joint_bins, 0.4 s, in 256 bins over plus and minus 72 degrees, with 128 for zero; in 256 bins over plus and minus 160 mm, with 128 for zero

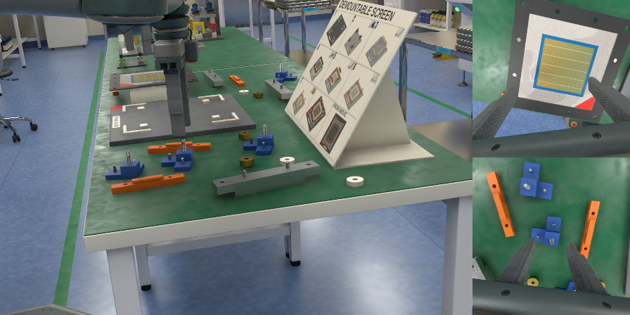R joints 87 55 -93 132 -95 87 -82, 451 -253 80, 0 0 -100, 36 93 0, 55. L joints 93 77 -91 118 -89 91 -125, 476 452 132, 0 0 -100, 24 -97 0, 128. Torso joints 662. Base. Camera 256 -1326 385, 25 91 -33, 95 -29 -7

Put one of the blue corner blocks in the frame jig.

122 127 126 127 120 125 129 110 128 128 128 128 128 128 128 255 128 128 128 128
